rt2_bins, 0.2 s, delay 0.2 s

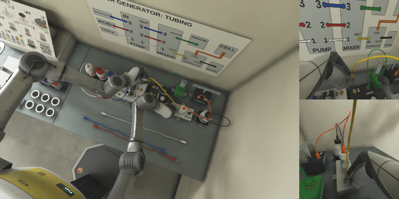R 686 -236 64, 52 -24 -82, -36 -93 5, 0, tips 16 38 135, 17 61 136, 7 48 68, -11 47 60. L 718 -29 209, 19 -55 -82, -96 -26 -5, 0, tips 17 -39 134, 17 -62 137, 7 -48 68, -11 -47 60. Base. Camera 415 -222 1231, 20 12 -97, 51 -86 0

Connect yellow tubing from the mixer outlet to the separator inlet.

0 128 128 128 128 128 128 255 128 131 126 128 125 125 128 128 128 128 128 128 128 128 128 128 128 128 255 128 128 128 128 128 128 128 128 128 128 128 128 128 128 128
